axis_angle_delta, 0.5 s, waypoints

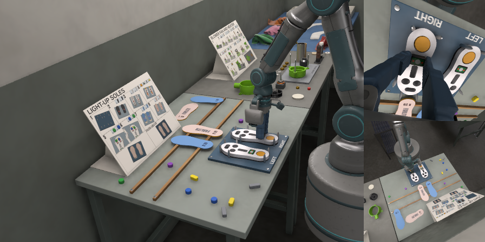R 382 28 844, -2 11 -99, -24 96 12, 31. Base. Camera -283 1122 1594, 63 -62 -46, -73 -67 -10

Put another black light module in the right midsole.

position: -0.1 0.2 0.0; rotation: -0.01 0.02 -1.00 0.5; gripper: 4.6
base: 0.0 0.0 0.0
